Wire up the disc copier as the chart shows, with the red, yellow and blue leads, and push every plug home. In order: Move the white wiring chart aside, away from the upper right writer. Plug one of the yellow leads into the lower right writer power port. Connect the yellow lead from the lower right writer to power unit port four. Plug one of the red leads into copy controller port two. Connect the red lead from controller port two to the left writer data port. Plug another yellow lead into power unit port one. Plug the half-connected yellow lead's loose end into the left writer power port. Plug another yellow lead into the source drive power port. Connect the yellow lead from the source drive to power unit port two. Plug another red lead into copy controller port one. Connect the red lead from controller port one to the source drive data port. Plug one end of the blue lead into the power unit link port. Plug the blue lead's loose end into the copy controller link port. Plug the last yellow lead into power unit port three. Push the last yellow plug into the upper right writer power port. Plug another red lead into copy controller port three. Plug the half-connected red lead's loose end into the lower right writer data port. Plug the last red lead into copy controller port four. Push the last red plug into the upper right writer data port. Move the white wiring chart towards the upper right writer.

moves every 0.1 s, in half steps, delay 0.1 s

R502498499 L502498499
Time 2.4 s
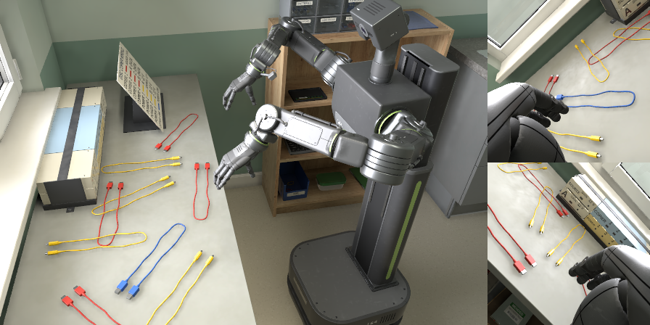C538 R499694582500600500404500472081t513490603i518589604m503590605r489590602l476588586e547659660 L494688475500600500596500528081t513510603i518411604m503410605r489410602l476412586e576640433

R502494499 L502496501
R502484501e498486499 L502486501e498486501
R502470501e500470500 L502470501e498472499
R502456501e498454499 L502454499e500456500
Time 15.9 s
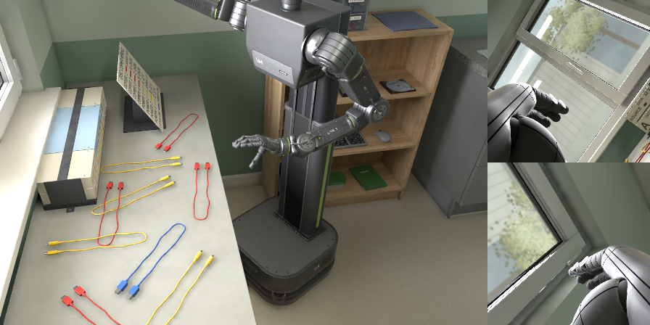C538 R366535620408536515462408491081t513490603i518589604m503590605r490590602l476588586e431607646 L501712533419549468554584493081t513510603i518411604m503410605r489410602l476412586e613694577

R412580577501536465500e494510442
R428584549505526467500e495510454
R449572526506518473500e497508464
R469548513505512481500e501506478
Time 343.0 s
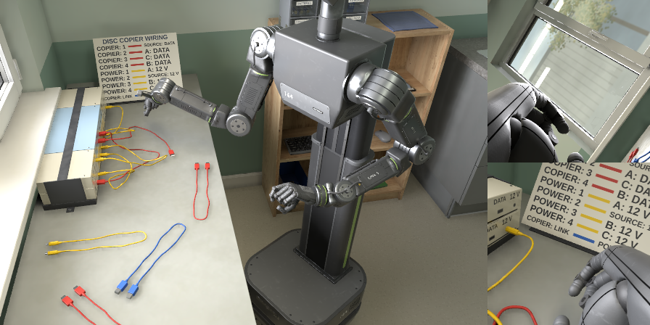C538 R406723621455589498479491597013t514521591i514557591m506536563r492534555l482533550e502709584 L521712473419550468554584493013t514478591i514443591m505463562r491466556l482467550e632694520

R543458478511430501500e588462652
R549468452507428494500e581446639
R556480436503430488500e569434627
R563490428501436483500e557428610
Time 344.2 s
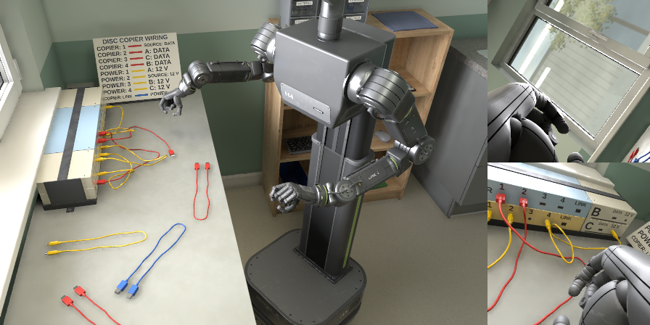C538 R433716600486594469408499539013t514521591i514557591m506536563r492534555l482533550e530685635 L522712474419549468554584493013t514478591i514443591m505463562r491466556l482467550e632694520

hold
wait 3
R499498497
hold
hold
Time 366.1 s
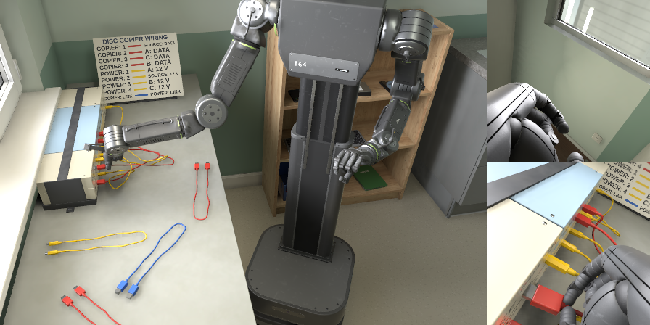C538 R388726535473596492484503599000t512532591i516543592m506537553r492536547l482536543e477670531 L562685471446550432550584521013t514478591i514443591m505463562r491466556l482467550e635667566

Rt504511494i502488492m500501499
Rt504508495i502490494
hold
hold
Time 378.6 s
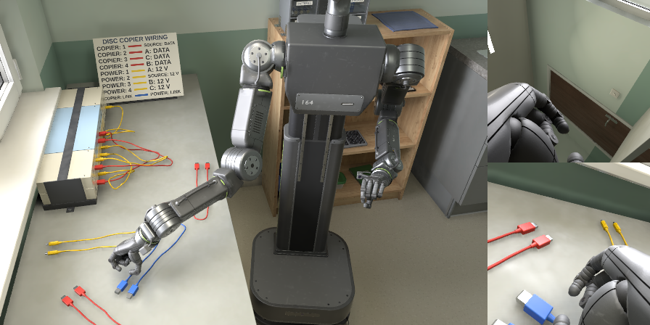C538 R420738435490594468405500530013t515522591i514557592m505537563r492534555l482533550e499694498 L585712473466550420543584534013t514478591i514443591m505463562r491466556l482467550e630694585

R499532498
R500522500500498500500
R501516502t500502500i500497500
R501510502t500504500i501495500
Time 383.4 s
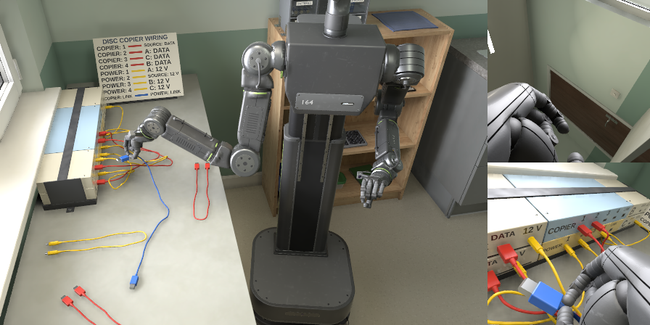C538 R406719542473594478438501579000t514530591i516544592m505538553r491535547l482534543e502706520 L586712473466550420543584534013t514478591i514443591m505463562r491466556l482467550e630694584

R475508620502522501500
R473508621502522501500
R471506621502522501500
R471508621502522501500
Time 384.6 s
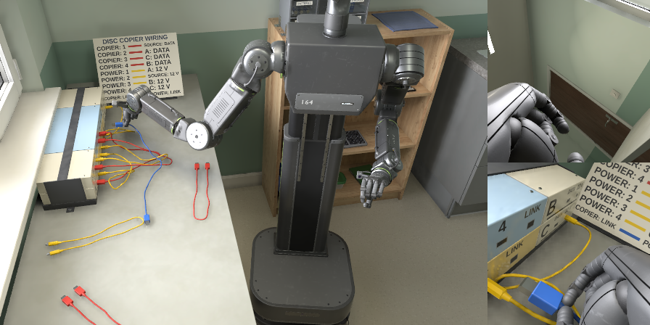C538 R386730606467594490474501597000t514530591i516544592m505538553r491535547l482534543e470699543 L585712473466549420543584534013t514478591i514443591m505463562r491466556l482467550e630694584

R461544535501514502500
R476528512
hold
hold
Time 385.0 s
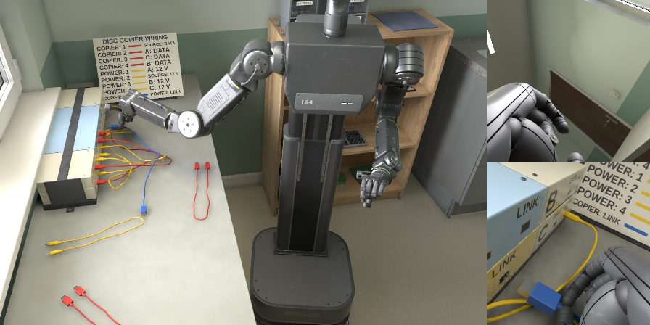C538 R379737613466594493482501598000t514530591i516544592m505538553r491535547l482534543e463694551 L585712473466549420543584534013t514478591i514443591m505463562r491466556l482467550e630694584

hold
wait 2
R501498496
hold
R501498496
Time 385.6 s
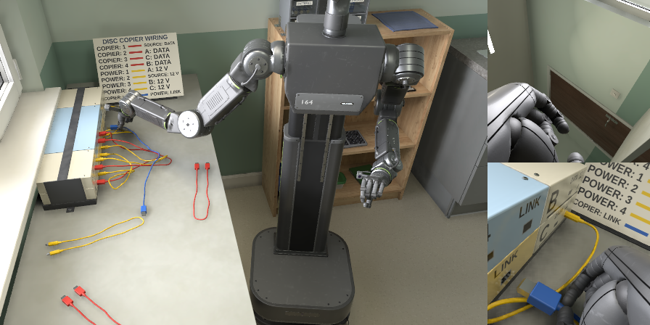C538 R379737612466594494482500598000t514530591i516544592m505538553r491535547l482534543e463693551 L585712473466549420543584534013t514478591i514443591m505463562r491466556l482467550e630694584

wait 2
R502498499
hold
R498500499
R490500499501500498500
R484500498
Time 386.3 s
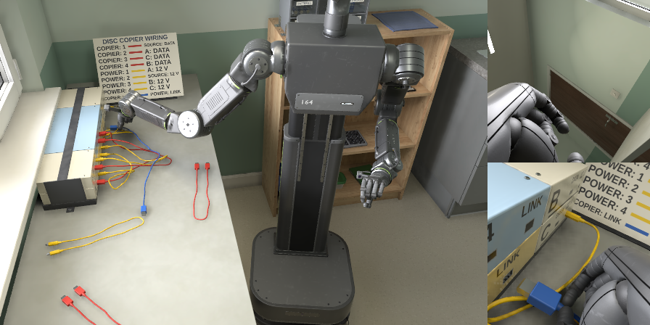C538 R379738612466594494482500598000t514530591i516544592m505538553r491535547l482534543e463693551 L585712473466549420543584534013t514478591i514443591m505463562r491466556l482467550e630694584

R484498498
R488498499
R492498498
R495498496
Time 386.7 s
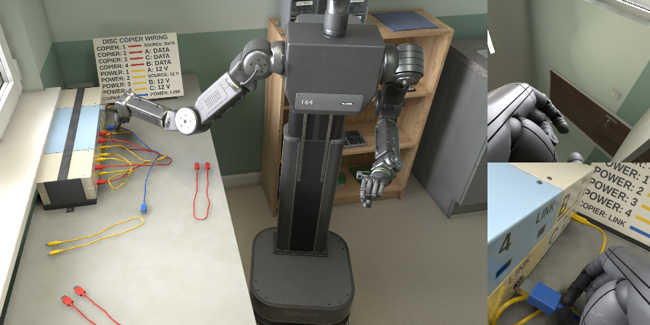C538 R376738612467594494482500598000t514530591i516544592m505538553r491535547l482534543e460691553 L585712473466549420543584534013t514478591i514443591m505463562r491466556l482467550e630694584

R494496498
R494498498
hold
hold
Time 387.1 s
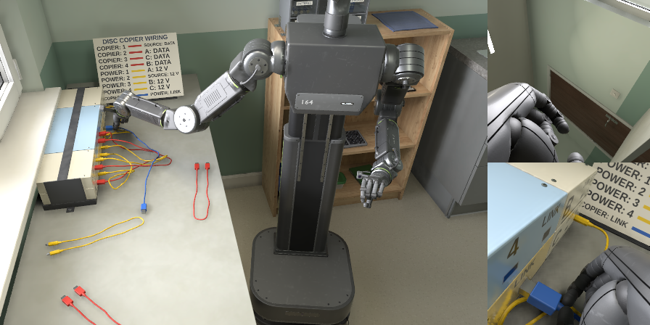C538 R375738612467594494482500598000t514530591i516544592m505538553r491535547l482534543e459690554 L586712473466549420543584534013t514478591i514443591m505463562r491466556l482467550e630694584

hold
R501496498
R501494498
R499492498
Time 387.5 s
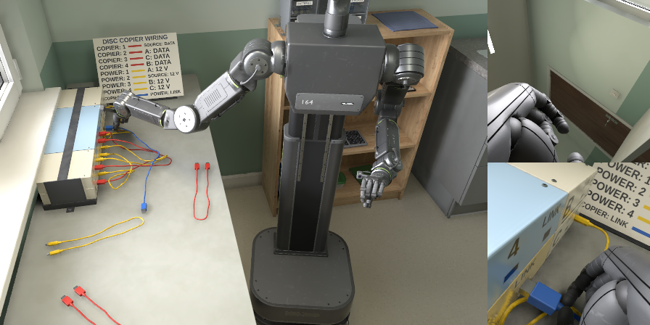C538 R375738612467594494482500598000t514530591i516544592m505538553r491535547l482534543e459690554 L585712473466549420543584534013t514478591i514443591m505463562r491466556l482467550e630694584

R499490498
R497490495
R495494495
R493498496
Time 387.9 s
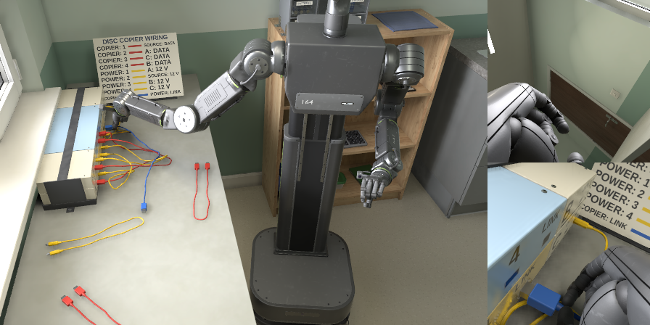C538 R375736611467594494482500598000t514530591i516544592m505538553r491535547l482534543e459690553 L586712473466549420543584534013t514478591i514443591m505463562r491466556l482467550e630694584

R493498496
R492498498
R491498495
R489498495 L501500498
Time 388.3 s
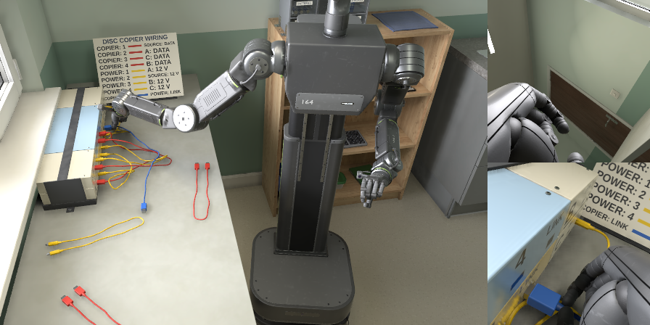C538 R374736611467594494482500598000t514530591i516544592m505538553r491535547l482534543e459689554 L586712473466549420543584534013t514478591i514443591m505463562r491466556l482467550e630694584

R489498495
R486498496t504519488r500501499l500501499
R485500496
R485500496
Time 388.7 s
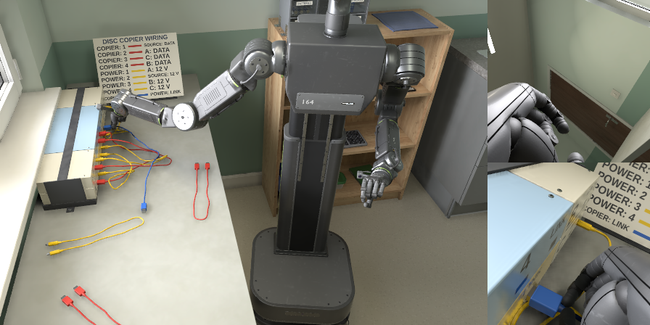C538 R373736611467594494482500598000t512531591i516544593m505538553r491535547l482535543e458688554 L586712473466549420543584534013t514478591i514443591m505463562r491466556l482467550e630694584

R485500494
R487500494
hold
hold
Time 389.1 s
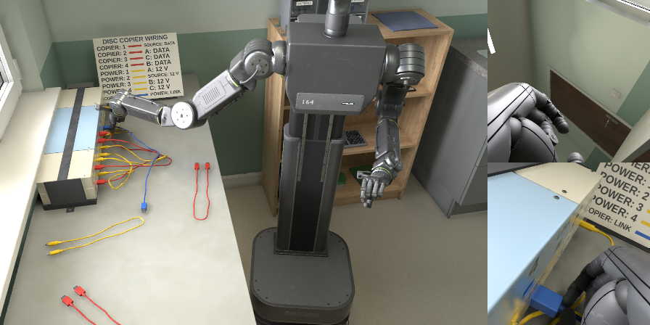C538 R372736611467594494482500598000t512531591i516544593m505538553r491536547l482535543e457687555 L586712473466549420543584534013t514478591i514443591m505463562r491466556l482467550e630694584

hold
R499498498t505517490i504484488
R504500499500500500500t503508496i502492495
R506500500t500499500i500501500
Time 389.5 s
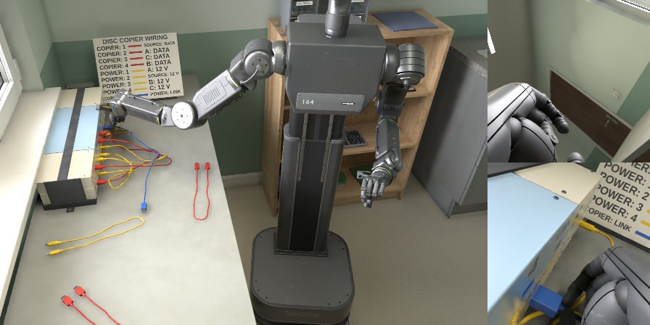C538 R372736611467594494482500598000t512531591i516544593m505538553r491536547l482535543e457688555 L586712473466549420543584534013t514478591i514443591m505463562r491466556l482467550e630694584

R506498500
R506496500t500498500i500502500
R508492500t500497500i500503500
R510482501t501494500i499508500m500499503r500499502l500500501
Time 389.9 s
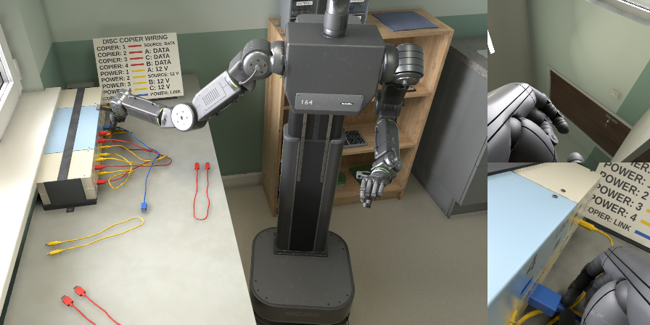C538 R372736611467594494482501598000t512529591i516545593m505538553r491536547l482535543e458688554 L585712473466549420543584534013t514478591i514443591m505463562r491466556l482467550e630694584

R515470498500498500500t501490500i498512499m500500505r500498505l500498504
R525462484500488500500t502493500i499509499m500500505r500499504l500499503
R537458464500476500500t501497499m500500505l501499505
R546464440500466500500t501501500m500500504r500500504
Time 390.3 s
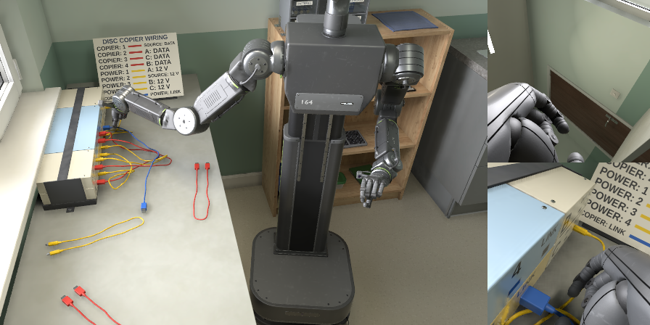C538 R376731610467594492478501598014t513521591i514557592m505537558r491534551l482534546e459691552 L585712473466549420543584534013t514478591i514443591m505463562r491466556l482467550e630694584

R548472422500460500500m500500503l501499503
R548482409500458500500m500500502r500500503
R546488407500456500500l500500501
R545492404500456500500r500500501
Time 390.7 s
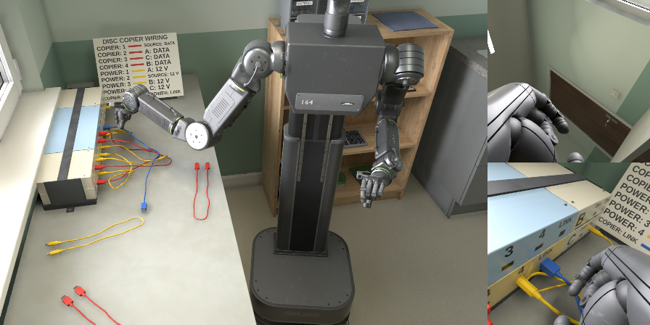C538 R384726596470594485455500590013t514522591i514557592m505537562r492534554l482533549e469698542 L585712473466550420543584534013t514478591i514443591m505463562r491466556l482467550e630694584

R543494404498456499500
R543496404498456499500
R543498404498456499500
R541500403498456499500
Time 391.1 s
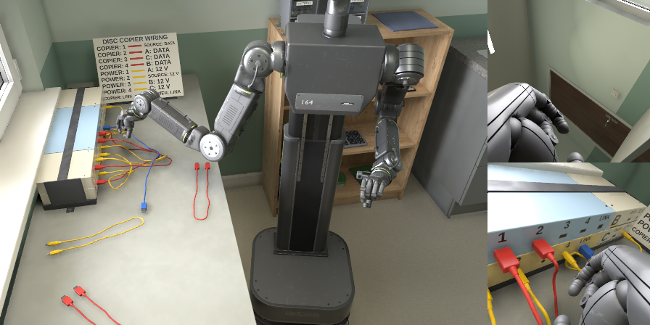C538 R392725578475594478433500574013t514522591i514557592m505537562r492534555l482533550e480704536 L585712473466550420543584534013t514478591i514443591m505463562r491466556l482467550e630694584

R541500403498456499500
R541502403498456499500
R541504403498456499500
R541506403498456499500
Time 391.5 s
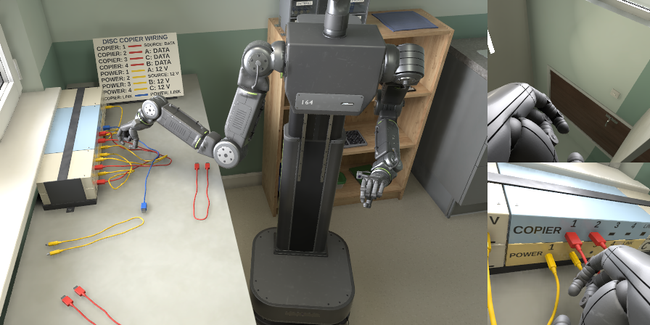C538 R399725560482594472416500553013t514522591i514557592m505537562r492534555l482533550e491707532 L585712473466550420543584534013t514478591i514443591m505463562r491466556l482467550e630694584

R541506403498456499500
R539508403498458499500
R539510403498458499500
R539514403498456499500
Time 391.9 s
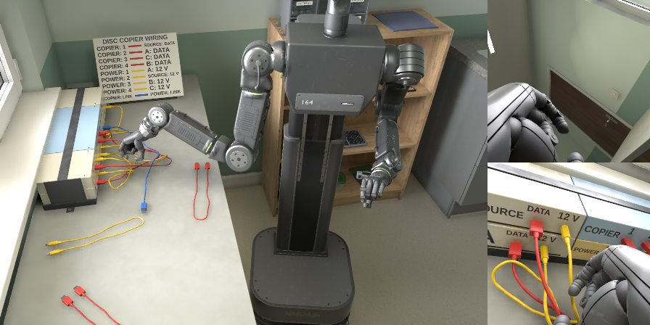C538 R407727542490594468404500529013t514522591i514557592m505537562r492534555l482533550e500709530 L585712473466550420543584534013t514478591i514443591m505463562r491466556l482467550e630694584

R539518403498456499500
R539522405498456499500
R535526410498458499500e530504519
R528532429498464499500e522508539
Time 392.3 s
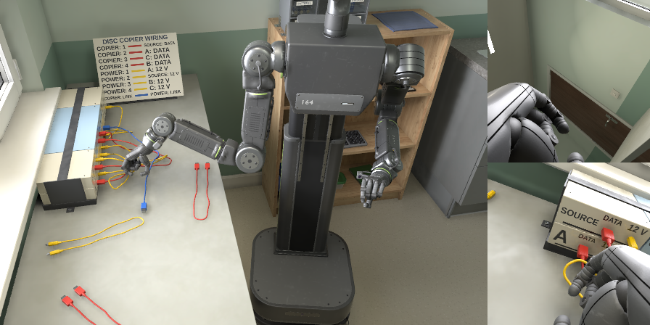C538 R414730525499594467400500502013t514522591i514557592m505537562r492534555l482533550e507710529 L585712473466550420543584534013t514478591i514443591m505463562r491466556l482467550e630694584

R521534452498472499500e515508550
R513526477498484499500e508506538
hold
hold
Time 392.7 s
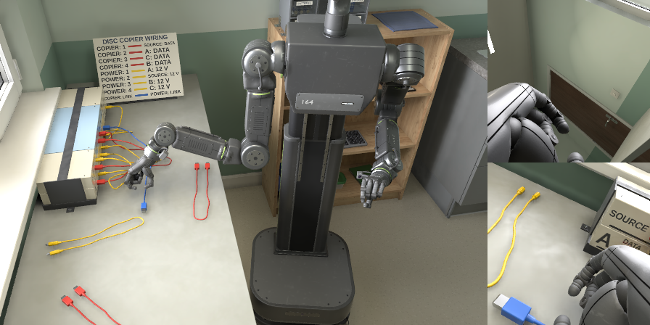C538 R417735517505594467401500487013t514522591i514557592m505537562r492534555l482533550e510711536 L585712473466549420543584534013t514478591i514443591m505463562r491466556l482467550e630694584

R501500498
hold
R501500498
R506510487e506502510
R509520475e509502519
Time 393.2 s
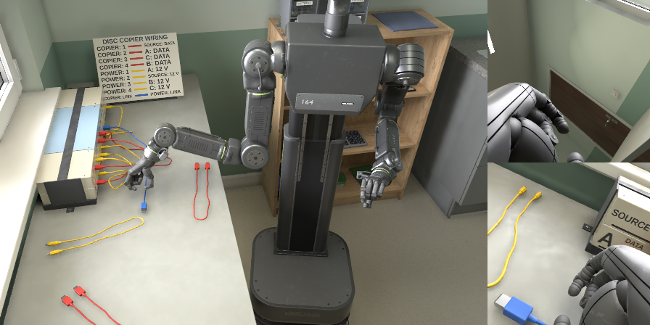C538 R417735516505594466401500487013t514522591i514557592m505537562r492534555l482533550e510711536 L585712473466550420543584534013t514478591i514443591m505463562r491466556l482467550e630694584

R510530472500502500500e512502526
R509534474e512502526
R507534483e507502527
R504528493e504502524
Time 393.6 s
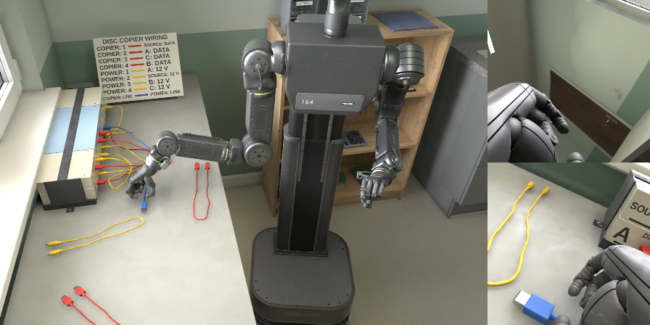C538 R419741511505594466401500487013t514522591i514557592m505537562r492534555l482533550e512711540 L586712473466550420543584534013t514478591i514443591m505463562r491466556l482467550e630694584

R502522499e502502523
R500516500t501502500i500497500e500500523
R500512500t501505500i501495500e498500522
R500506500e496500522
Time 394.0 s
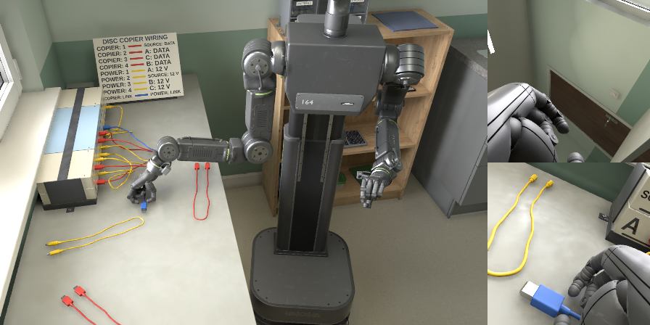C538 R419745510505594466401500487011t514523591i514556592m505537562r492534555l482533550e512712545 L585712473466550420543584534013t514478591i514443591m505463562r491466556l482467550e630694584

Ri500495500e496500522
Ri500495500e496500522
Rt500501500i500495500e496500522
Rt500502500i501495500e496498522
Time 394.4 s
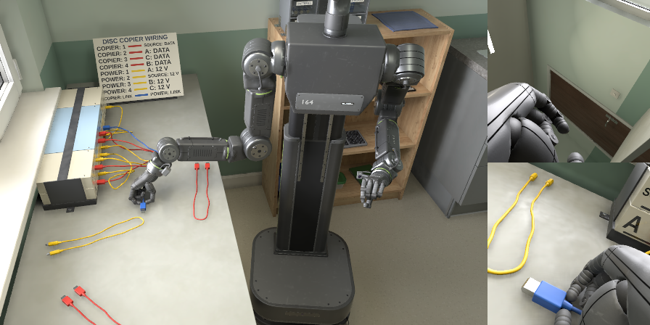C538 R419746511505594466401500487004t515527591i515550592m505537562r492534555l482533550e512712548 L585712473466550420543584534013t514478591i514443591m505463562r491466556l482467550e630694584

Rt500503500i501495500e496498522
Rt500500499i500499499
Rt500507496i501493496m500500499r500500499l500500499e494498521
Rt501513493i502488492m500500497r500500497l500500498
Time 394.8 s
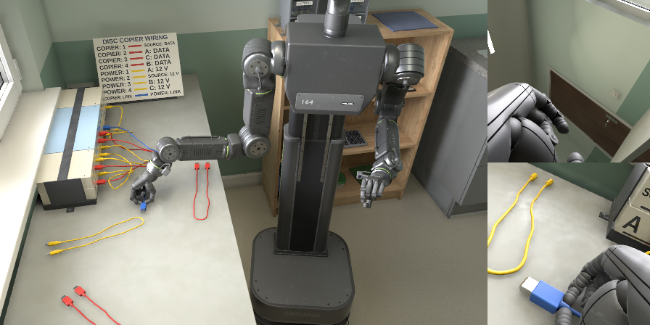C538 R419746510504594466401500487000t515528591i516546591m505537562r492534555l482533550e511711552 L585712473466549420543584534013t514478591i514443591m505463562r491466556l482467550e630694584

Rt502517490i503485489l501500498e493498525
Ri503485490m500500497l501500498e494498523
R500492500t503517490m500500497r500500498l501500498e491496525
R502486501r500500498e492496523
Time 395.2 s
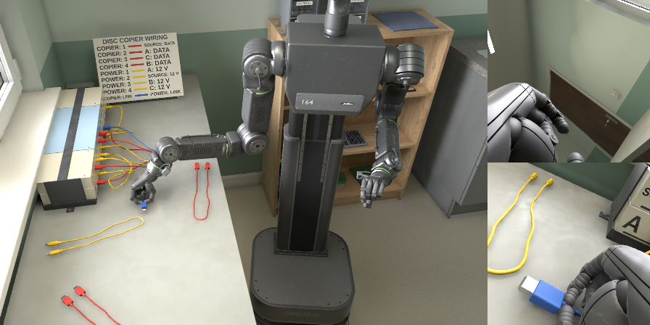C538 R419746511504594466401500487000t515531590i516543591m506537558r492534552l483533547e509711556 L585712473466549420543584534013t514478591i514443591m505463562r491466556l482467550e630694584

R502476501m500500497r500500498l500500498e492496523
R502470501t502517489i503485489r500500498l500500498e490496522
R500464500e489496516
R500464500m500500498r500501498l500501498e491498510
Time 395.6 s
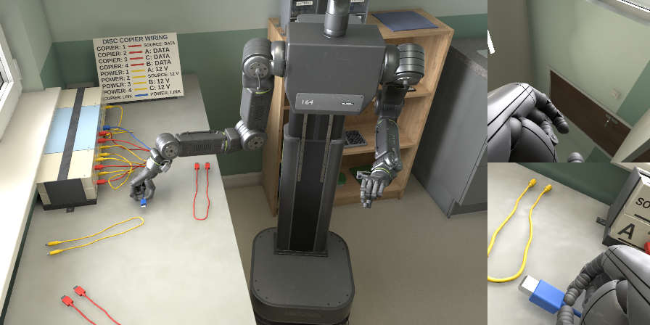C538 R419741511504594466401500487000t514531590i516543591m506537555r492534550l482533545e508710560 L585712473466549420543584534013t514478591i514443591m505463562r491466556l482467550e630694584

R500474500
hold
hold
Rm500501499r500501499l500501499
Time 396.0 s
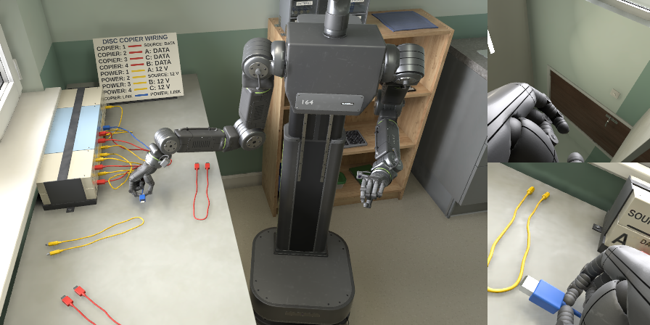C538 R419737511505594466401500487000t514531590i516543591m506538553r492535548l482535543e506710561 L585712473466549420543584534013t514478591i514443591m505463562r491466556l482467550e630694584

hold
R501496502500502500500
R497486518500510500500
R491476539500518500500
R483470568500528500500
R477470591501538498500
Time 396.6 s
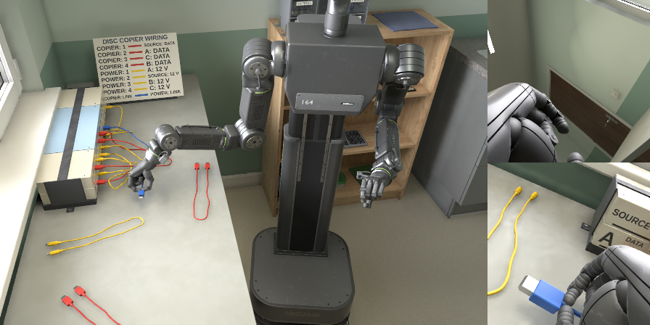C538 R418735515502594466400500495000t514531590i516543591m506538553r492535547l482535543e507710561 L585712473466550420543584534013t514478591i514443591m505463562r491466556l482467550e630694584

R471474604502542499500
R470476610502544499500
R470478610502544499500
R469480612502546499500
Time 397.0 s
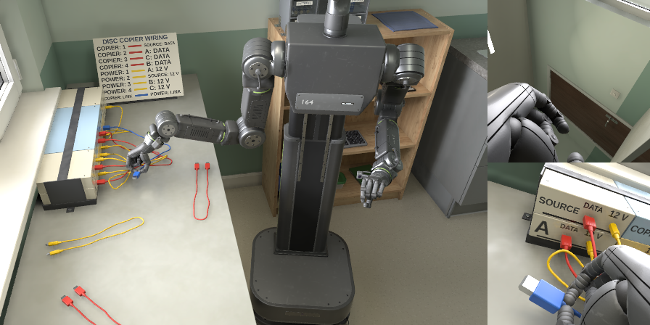C538 R412730534494594467402501521000t514531590i516543591m506538553r492535547l482535543e507710563 L585712473466549420543584534013t514478591i514443591m505463562r491466556l482467550e630694584

R468484609502546499500
R467484611502544499500
R467486611504544499500
R465486611504544499500
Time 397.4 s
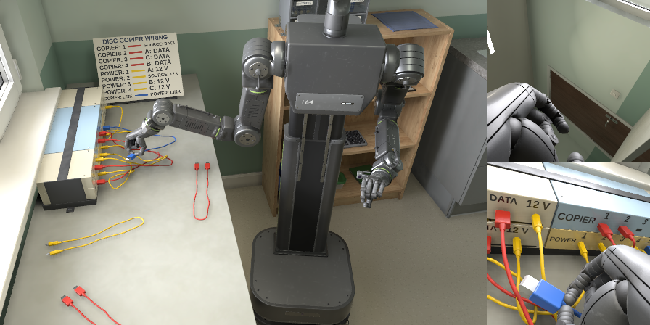C538 R406727555486594470412502547000t514531590i516543591m506538553r492535547l482535543e505709565 L585712473466549420543584534013t514478591i514443591m505463562r491466556l482467550e630694584

R466488609504546499500
R466488609502546499500
R464490608502546499500
R464490610502544499500
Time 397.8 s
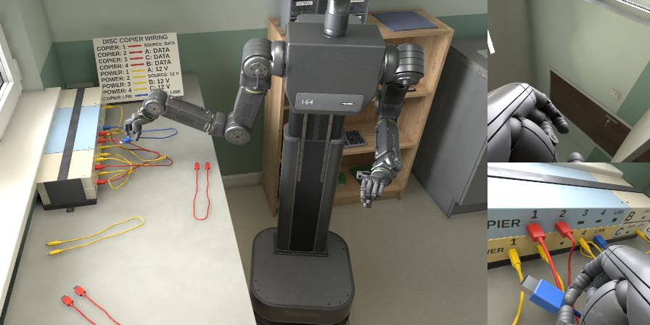C538 R399725575480595476429503570000t514531590i516543591m506538553r492535547l482535543e498708566 L585712473466549420543584534013t514478591i514443591m505463562r491466556l482467550e630694584

R462492610504544499500
R460494607504546499500e443474520
R459496605504546501500
R456498606504546501500
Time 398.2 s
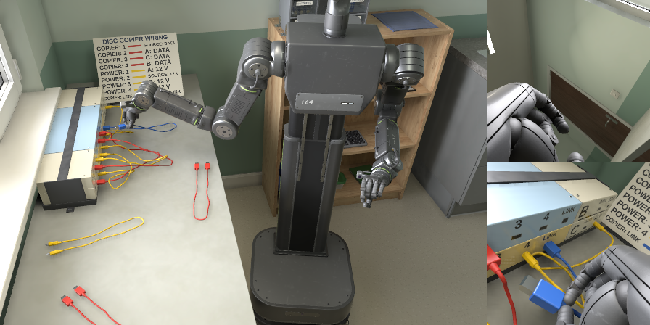C538 R392724595475595483451503587000t514531590i516543591m506538553r492535547l482535543e488704569 L585712473466549420543584534013t514478591i514443591m505463562r491466556l482467550e630694584

R451504603504544499500
R447510595504544499500
R451516572504536499500
R459520543502528499500
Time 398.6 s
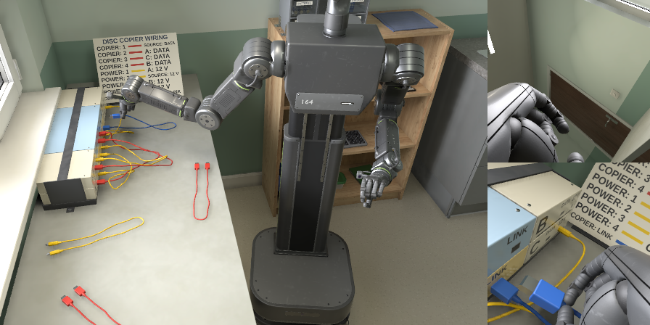C538 R382726614472596491476502597000t514531590i516543591m506538553r492535547l482535543e474696572 L585712473466549420543584534013t514478591i514443591m505463562r491466556l482467550e630694584

R476512520502516501500
R488504505502508501500
R498500499
hold
